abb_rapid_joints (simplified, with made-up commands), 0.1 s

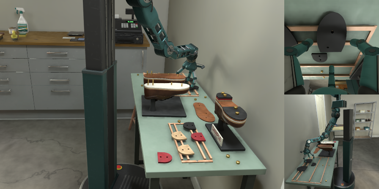R joints -57 30 58 21 -58 156, 314 447 55, -14 -4 -99, -21 -98 7, 112, tips 0 -64 152, 55 32 152, -56 32 152. Torso joints 774. Base. Camera 384 -1273 657, -19 90 -39, 97 22 3
MoveAbsJ [-56.9,30.2,58.0,21.1,-57.5,155.5], v10, fine, tool0;
g_MoveTo 111.8;
Set_thumb [0.0,-64.4,152.3];
Set_index [55.4,32.0,152.1];
Set_middle [-55.5,32.1,152.0];
Set_torso [774.4];
Set_base [0.0,0.0,0.0];

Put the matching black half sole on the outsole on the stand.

MoveAbsJ [-57.0,31.1,52.4,22.4,-53.2,153.2], v300, fine, tool0;
g_MoveTo 112.0;
Set_thumb [0.0,-64.0,152.2];
Set_index [55.8,32.0,152.1];
Set_middle [-55.7,32.4,152.0];
Set_base [-0.2,0.0,0.0];
